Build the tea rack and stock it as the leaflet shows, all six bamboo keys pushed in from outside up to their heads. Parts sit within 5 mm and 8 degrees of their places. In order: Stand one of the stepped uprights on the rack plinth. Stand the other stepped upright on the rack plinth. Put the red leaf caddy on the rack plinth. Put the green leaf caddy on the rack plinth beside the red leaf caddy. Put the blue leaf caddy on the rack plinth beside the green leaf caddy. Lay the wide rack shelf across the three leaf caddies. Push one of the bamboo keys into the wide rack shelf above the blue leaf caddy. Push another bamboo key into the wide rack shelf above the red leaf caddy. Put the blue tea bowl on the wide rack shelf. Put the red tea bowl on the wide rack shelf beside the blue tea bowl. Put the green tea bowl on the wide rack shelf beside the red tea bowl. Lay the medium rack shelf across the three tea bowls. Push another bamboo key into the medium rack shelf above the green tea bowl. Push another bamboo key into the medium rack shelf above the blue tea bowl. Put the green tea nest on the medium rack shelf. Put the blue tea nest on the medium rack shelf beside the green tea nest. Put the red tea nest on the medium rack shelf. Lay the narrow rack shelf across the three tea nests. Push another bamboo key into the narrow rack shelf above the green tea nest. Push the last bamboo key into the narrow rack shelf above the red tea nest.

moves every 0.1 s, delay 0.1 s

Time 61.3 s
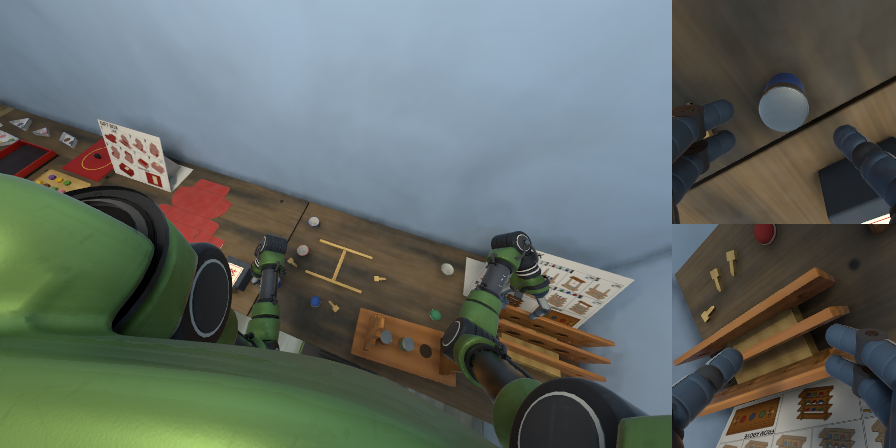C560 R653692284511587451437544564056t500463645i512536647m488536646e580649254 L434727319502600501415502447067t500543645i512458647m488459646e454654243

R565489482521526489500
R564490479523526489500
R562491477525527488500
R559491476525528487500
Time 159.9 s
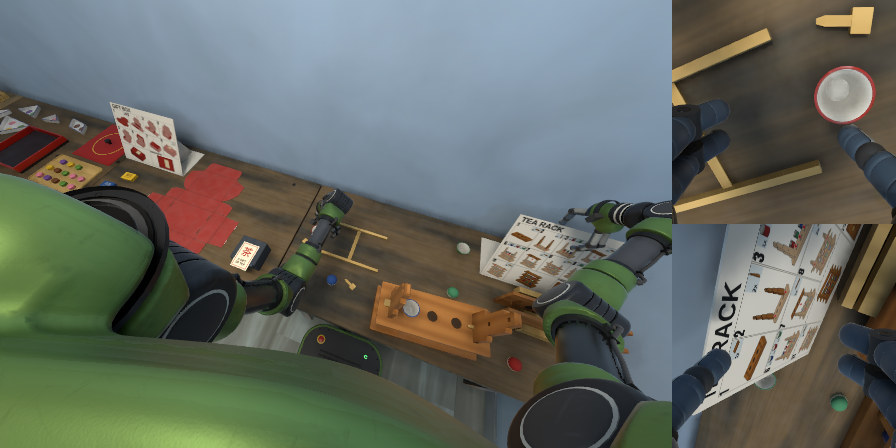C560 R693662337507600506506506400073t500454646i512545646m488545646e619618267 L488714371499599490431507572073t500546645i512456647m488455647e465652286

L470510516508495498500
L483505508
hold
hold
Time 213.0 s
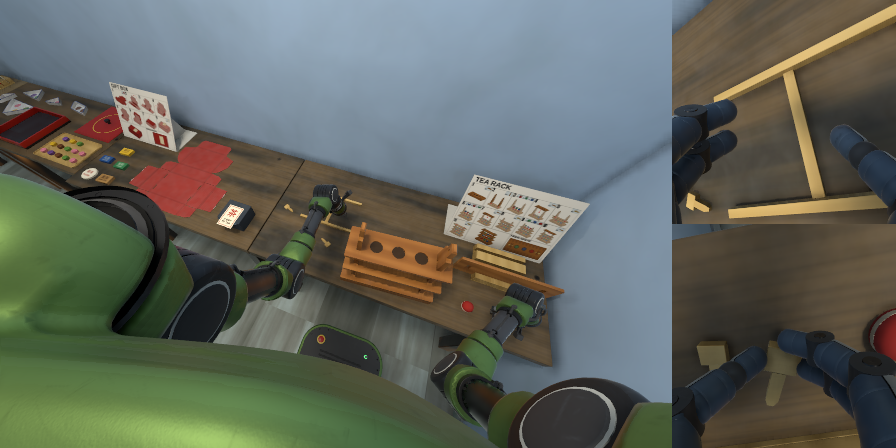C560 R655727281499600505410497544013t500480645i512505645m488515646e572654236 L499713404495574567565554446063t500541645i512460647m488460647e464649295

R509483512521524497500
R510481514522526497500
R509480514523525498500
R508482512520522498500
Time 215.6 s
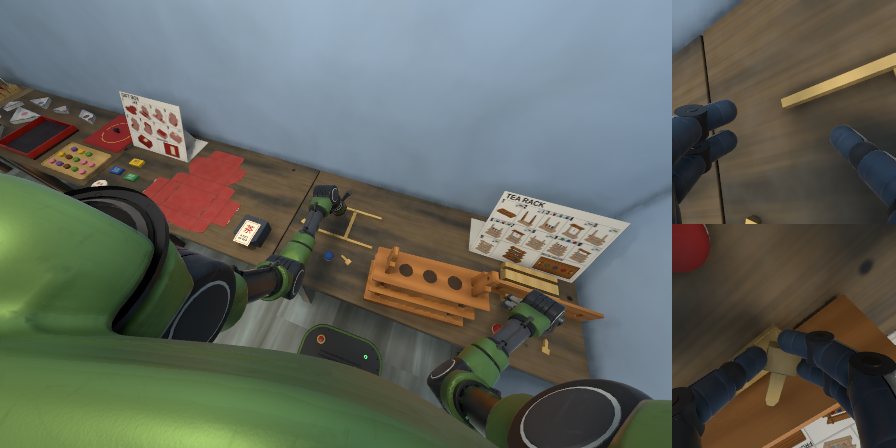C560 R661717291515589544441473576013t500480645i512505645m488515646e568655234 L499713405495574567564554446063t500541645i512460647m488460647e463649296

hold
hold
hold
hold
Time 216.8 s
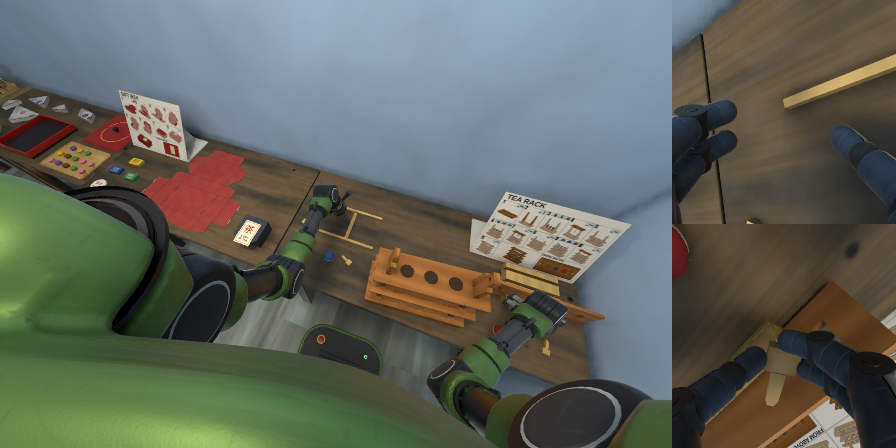C560 R661714290519586548455464582013t500480645i512505645m488515646e569655232 L499713404495574567565554446063t500541645i512460647m488460647e464649295

R498484501516533509500
R498484500516533509500
R497483500516533510500
R497483500516534510500
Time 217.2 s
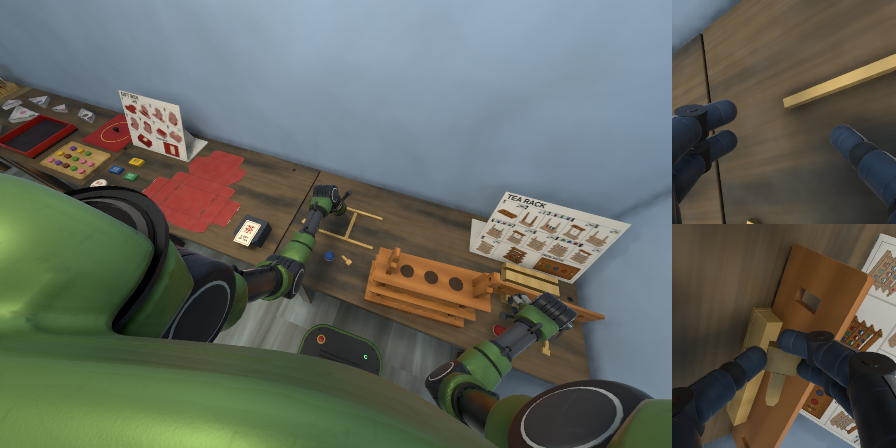C560 R661709291532578554493445583013t500480645i512505645m488515646e568655231 L499713405495574567565554446063t500541645i512460647m488460647e464649295

R496482500515534511500
R495482501514534511500
R495481501514534512500t500505499
R493480501513534512500t500505498m500494498
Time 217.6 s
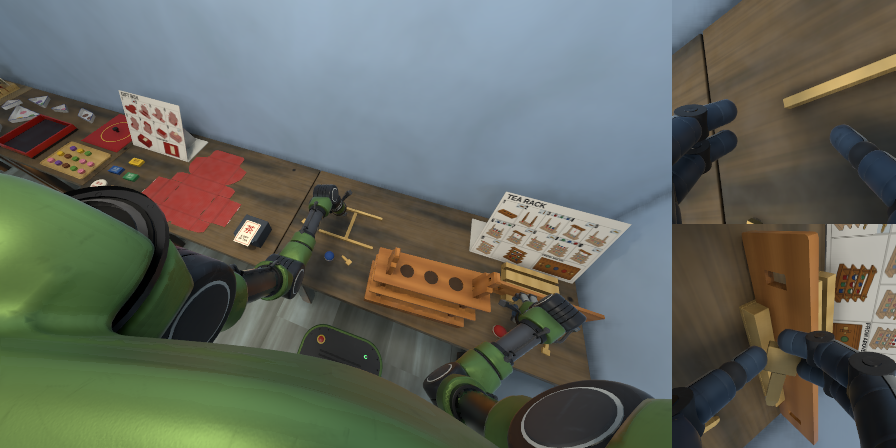C560 R660703291545573552533433566013t500480645i512505645m488515646e567655231 L499713405495574567565554446063t500541645i512460647m488460647e464649295

R492480501513534513500t500506498i500498499m500493498
R490479501512533513500
R489479501511534513500t500506498m500492497
R488478501511534514500
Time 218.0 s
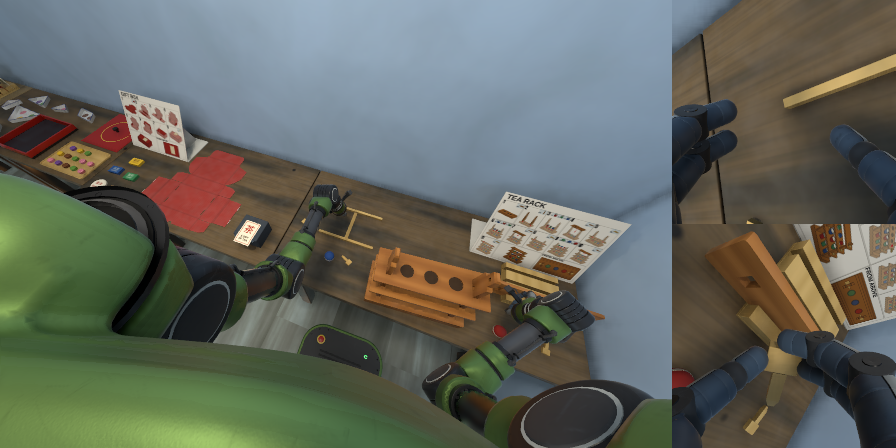C560 R658696292553573542565433534012t500481645i512504645m488516647e566655230 L499713405495574567565554446063t500541645i512460647m488460647e464649295

R487477501510534515500
R486476501510534515500
R484476501509534515500
R483477500508534516500
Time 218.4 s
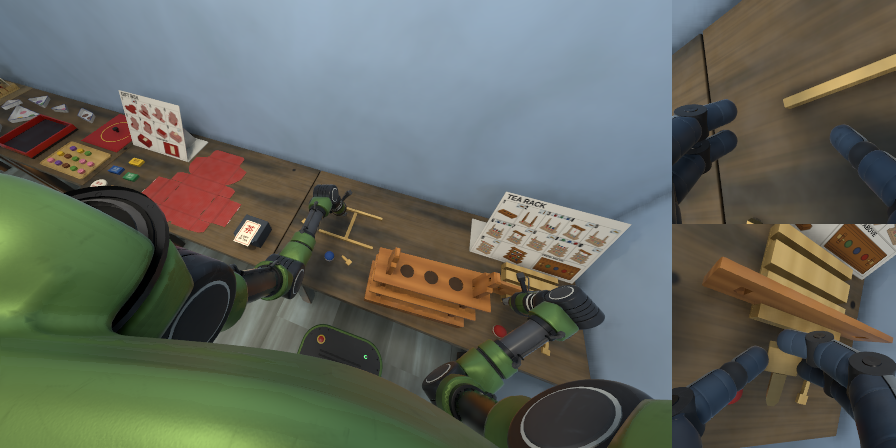C560 R654688292555579528583444495012t500481645i512504645m488515646e567655231 L499713405495574567565554446063t500541645i512460647m488460647e464649295

R483477500508534516500
R483477500507534517500
R482477500507534517500
R481479500506534518500
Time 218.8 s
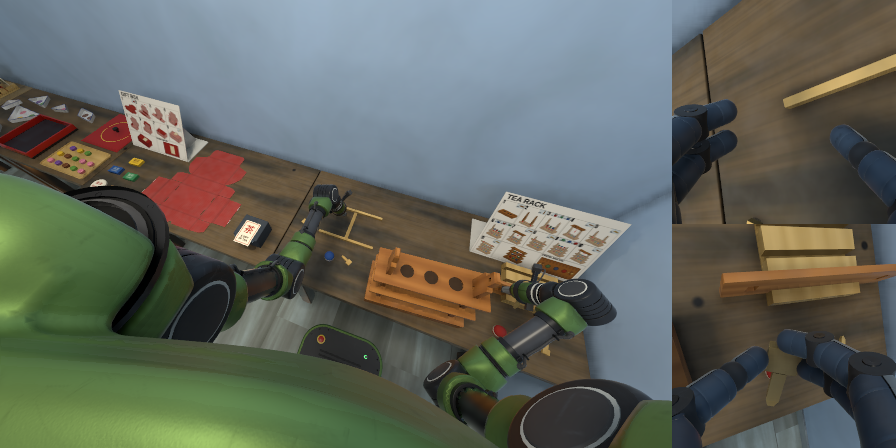C560 R648680292548587514581462456012t500481645i512504645m488515646e568655232 L499713405495574567565554446063t500541645i512460647m488460647e464649295

R480480500506534518500
R480483501505534518500
R480486501504534518500
R480492501503534518500
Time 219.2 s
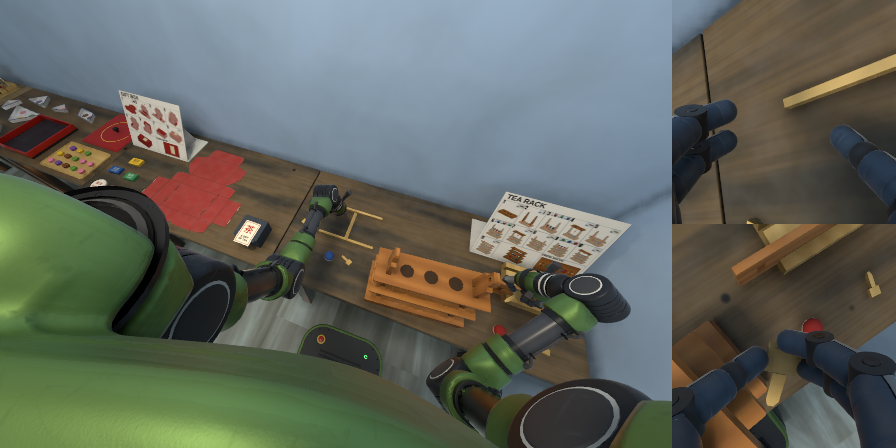C560 R641674292532595504562482423012t500481645i512504645m488516646e569655233 L499713405495574567565554446063t500541645i512460647m488460647e464649295

R481497500503533518500
R483504501503533517500
R485510501502530515500
R487515501501523510500
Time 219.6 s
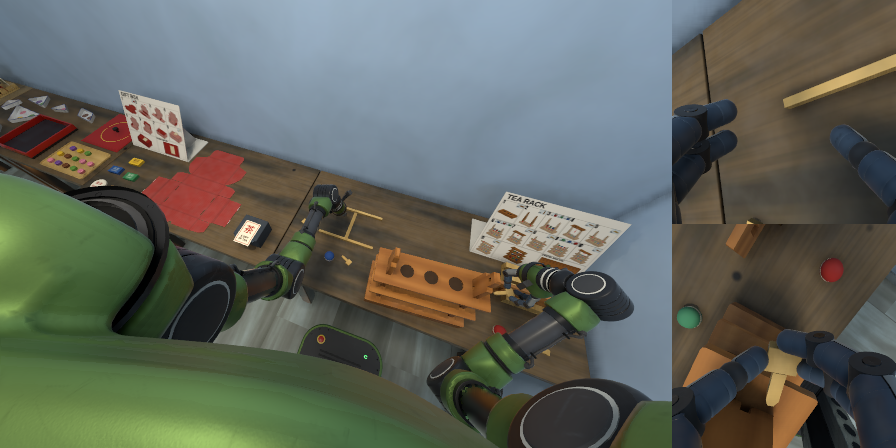C560 R634672293511599498528495404012t500481645i512504645m488515646e569655233 L499713404495574567565554446063t500541645i512460647m488460647e464649295

R489517501500514506500
R493512501
R496506500
hold
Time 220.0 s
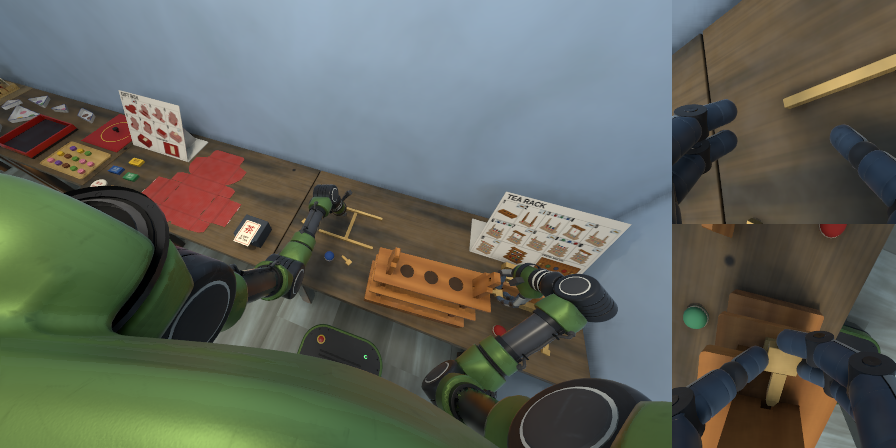C560 R630678293500600497507497400012t500481645i512504645m488516646e566655231 L499713405495574567565554446063t500541645i512460647m488460647e464649295

hold
hold
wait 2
R496501500500501500500
R493503501
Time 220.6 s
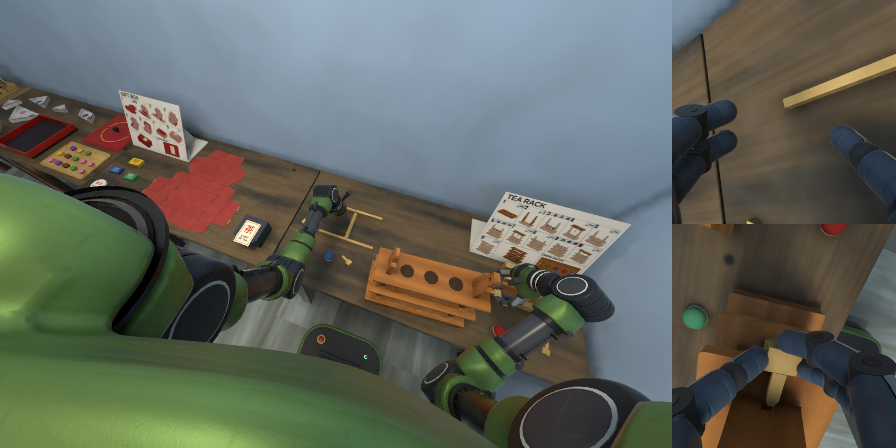C560 R630678293500600497507497400012t500481645i512504645m488516646e566655231 L499713405495574567565554446063t500541645i512460647m488460647e464649295

R490503502
R490502502
R489501502
R490500502
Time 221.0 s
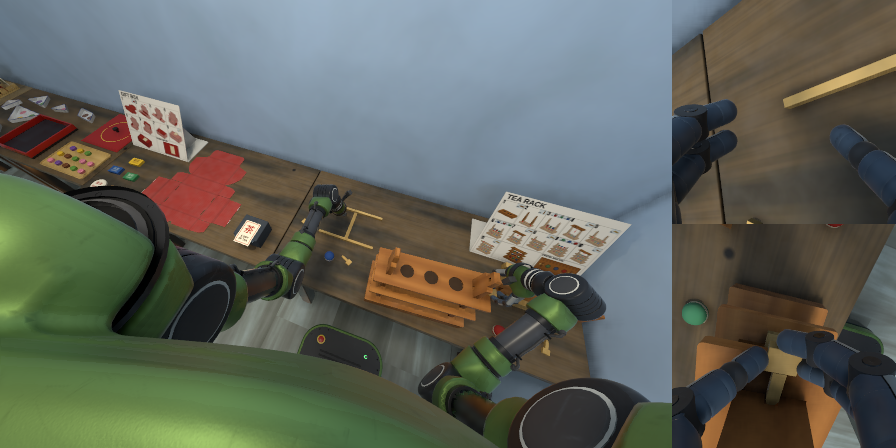C560 R627679294500600497506497400012t500481645i512504645m488516646e564656230 L499713405495574567565554446063t500541645i512460647m488460647e464649295

hold
R496499500
hold
hold
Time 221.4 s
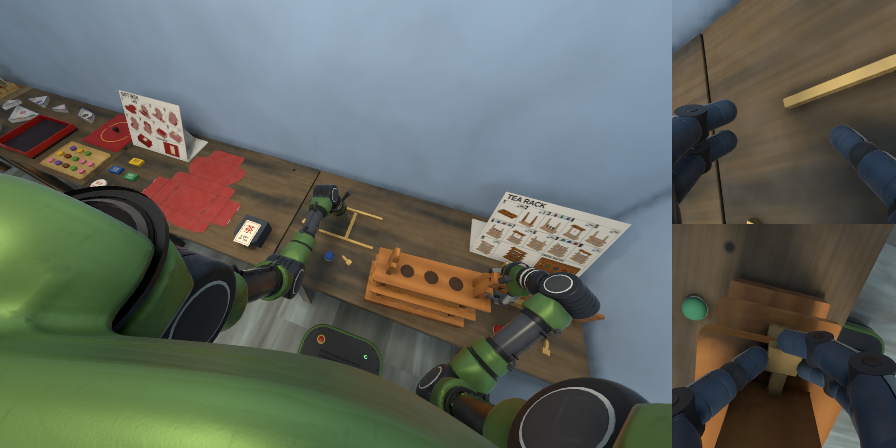C560 R625679295500600497506497400012t500481645i512504645m488516646e563656229 L499713405495574567565554446063t500541645i512460647m488460647e464649295

hold
Rt500504499i500499500m500493498
Rt500501500m500498500
Rt500499500i500501500m500501500
Rt500498500i500502500m500502500
Rt500497500i500504500m500503500
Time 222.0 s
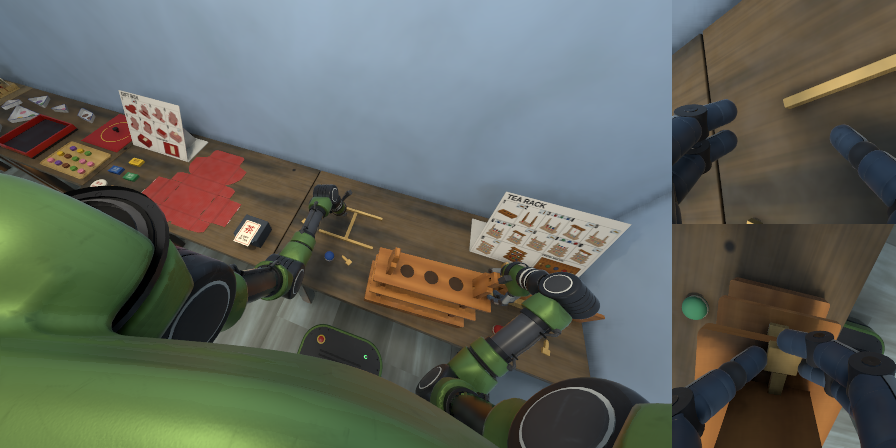C560 R625679295500600497506497400014t500479645i512505645m488517647e563656229 L499713405495574567565554446063t500541645i512460647m488460647e464649295

Rt500496500i500505500m500504500
Rt500493500i500517501m500507500
Rt500496500i500517501
Rt500499500
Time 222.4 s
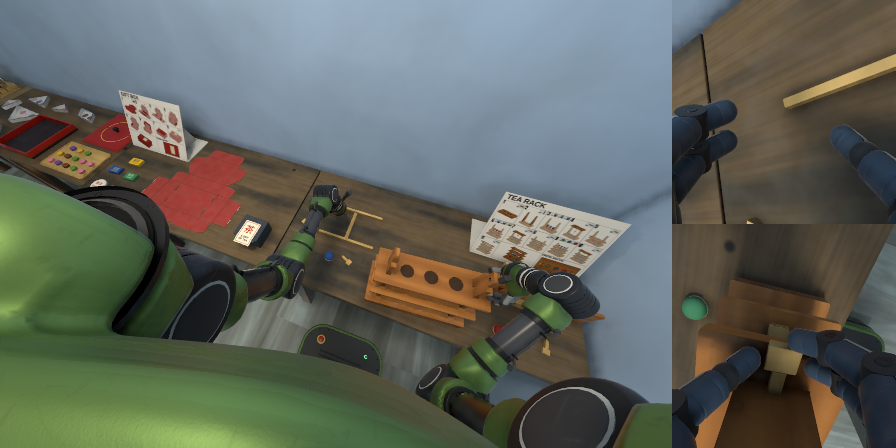C560 R625679295500600497506497400027t500474645i512515646m488522647e563656229 L499713405495574567565554446063t500541645i512460647m488460647e464649295

hold
R501500499
R506499498500502500500
R511499496501504500500i500501500
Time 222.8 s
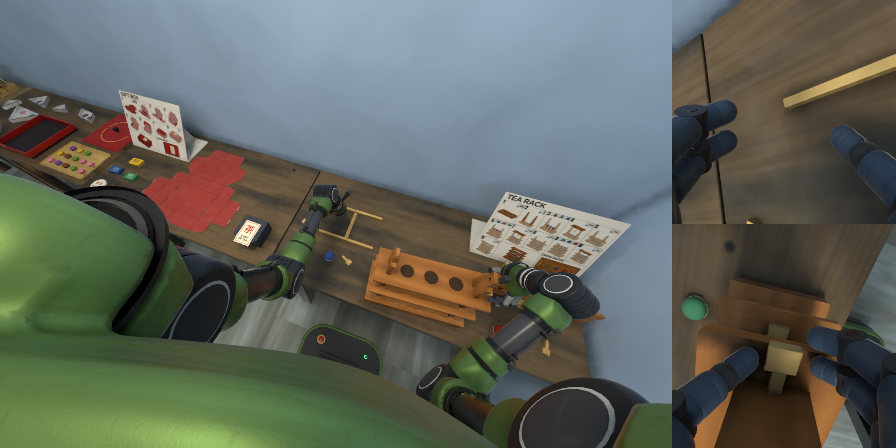C560 R625679295500600497506497400033t500474645i512524646m488525647e563656229 L499713405495574567565554446063t500541645i512460647m488460647e464649295

R512498496501507500500
R509499497501510500500
R507499498501511499500
R505499498501512499500
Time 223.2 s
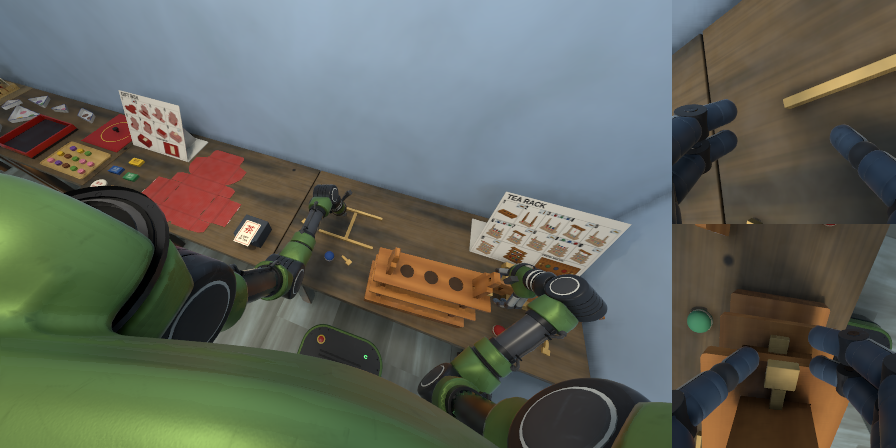C560 R629679294500600498497498400034t500474645i512525646m488525647e564656230 L499713405495574567565554446063t500541645i512460647m488460647e464649295

R505499498501512499500
R505499498501512500500
R505499499501512500500
R505499500501511500500
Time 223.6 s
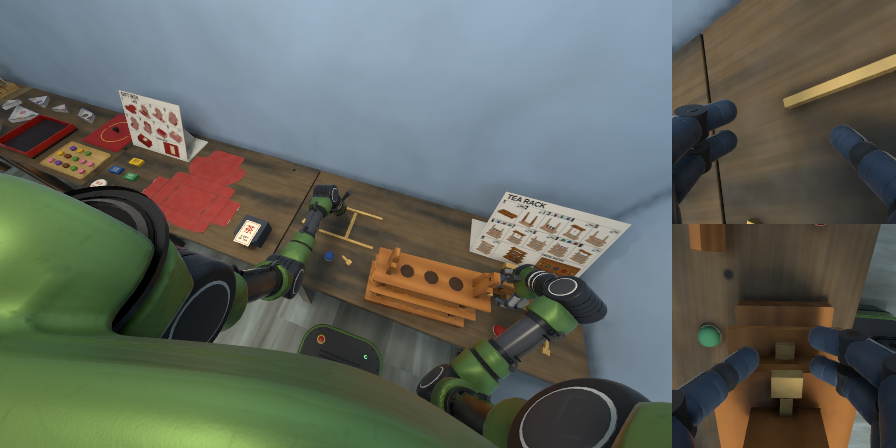C560 R631679294500600500483500402034t500474645i512525646m488525647e563656229 L499713405495574567565554446063t500541645i512460647m488460647e464649295

R505500506500508500500
R505500513500505500500
R501500515
R496499513
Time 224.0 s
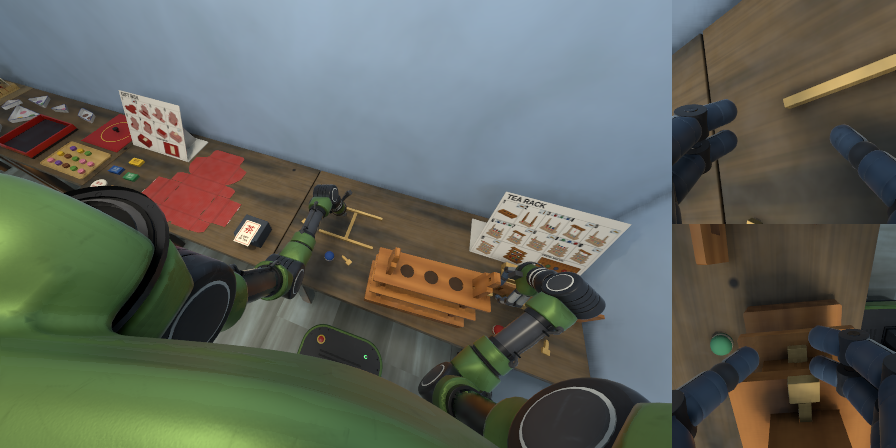C560 R633679297500600500473500404034t500474645i512525646m488525647e564656230 L499713405495574567565554446063t500541645i512460647m488460647e464649295

R491499508
R488499505
R486499503
R486499502
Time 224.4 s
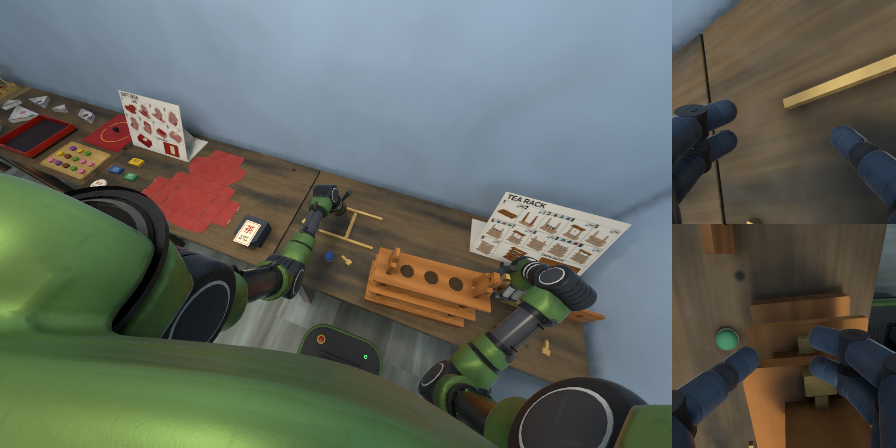C560 R630679300500600500473500404034t500474645i512525646m488525647e564655231 L499713404495574567565554446063t500541645i512460647m488460647e464649295

R490499502
hold
hold
hold
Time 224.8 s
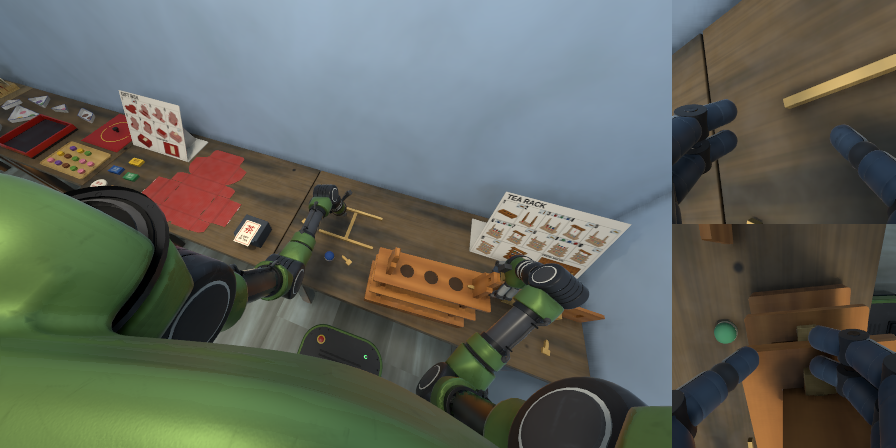C560 R627679301500600500473500404034t500474645i512525646m488525647e563656230 L499713405495574567565554446063t500541645i512460647m488460647e464649295

R505491497t500495500i500505500m500505499 L491501498496492496500t500496500i500504500m500504500
R511483495500499499500t500487500i500513500m500515499 L482504497492484493500t500488500i500512500m500512500
R515477494498496497500t500485500i500515500m500518499 L473506496487475489500t500488500i500512500m500512500
R515477494495492494500m500512500 L468508495485471488500t500499500i500501500m500501500
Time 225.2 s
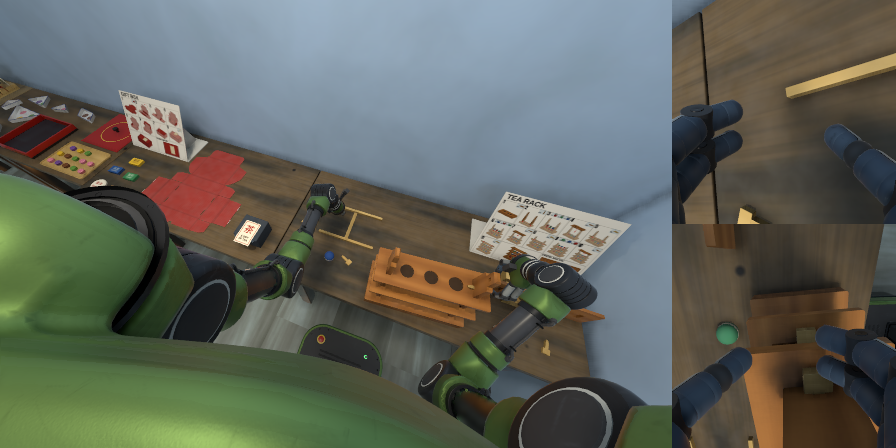C560 R630676300500600500474500403049t500466645i512532646m488533646e564656231 L496714404491578562573547451050t500534645i512467647m488467647e464649296

R515482494493489493500t500494500m500505500 L466508494484468487500t500495499i500504499m500504499
R514488494492489492500 L465508493484467487500t500499500i500501500m500502500
R509494496494492494500 L464507493484466487500t500494499i500505499m500505499
R504497497 L463507492484466487500t500493499i500506499m500506499
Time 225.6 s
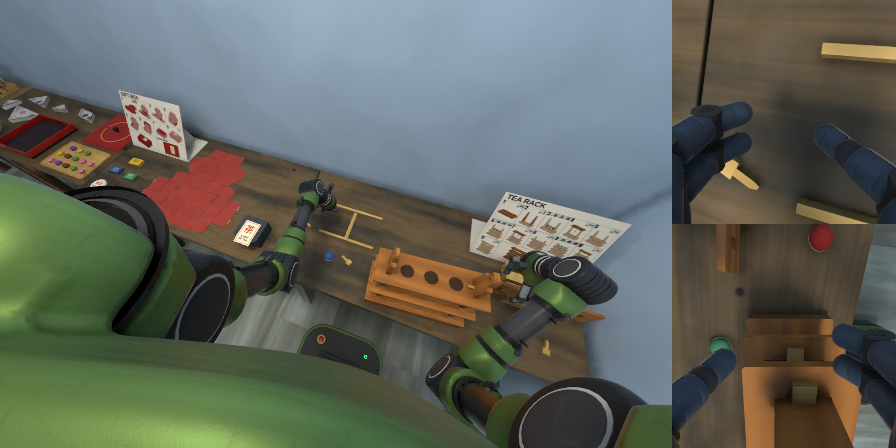C560 R635670298509599492485494401065t500458645i512540646m488541646e569655235 L484718401485590541594526477041t500529645i512471646m488471647e461648298

L463506492485466487500t500500501i500501500m500501500
L463506492485466487500t500498500i500502500m500503500
L463506491486467488500t500502501i500500501m500500501
L464505491486468489500
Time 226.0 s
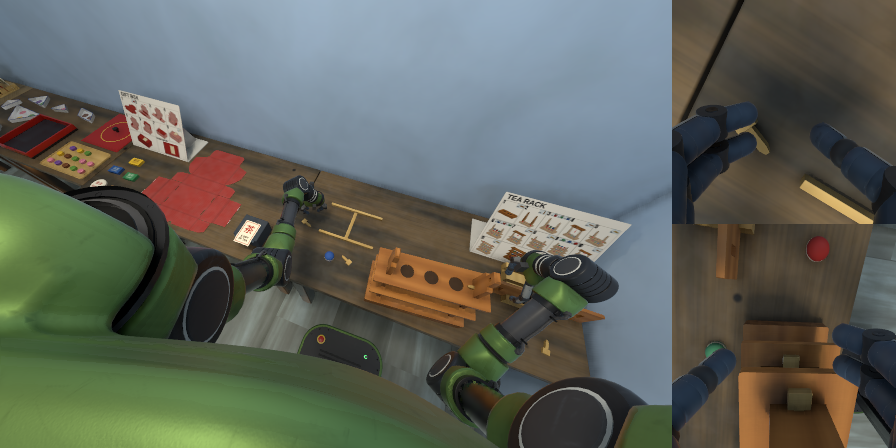C560 R636670297511599491487492401066t500458645i512540646m488541646e570655235 L471720398488598517599509514035t500526645i512474646m488475646e456647301

L469505492488471490500
L474503494490476492500
L484502496494485495500
L492500497
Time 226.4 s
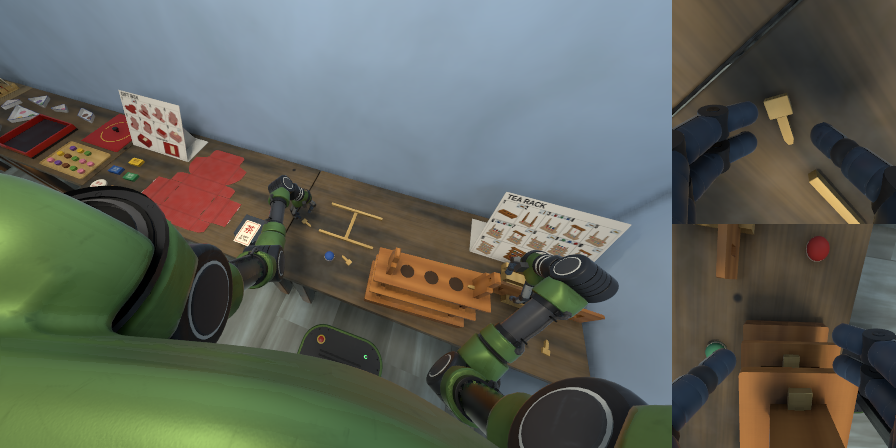C560 R636670297511599491487492401066t500458645i512540646m488541646e570655235 L461722395497600500589502546036t500527645i512474647m488474647e451646303

hold
hold
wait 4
L501499499
hold
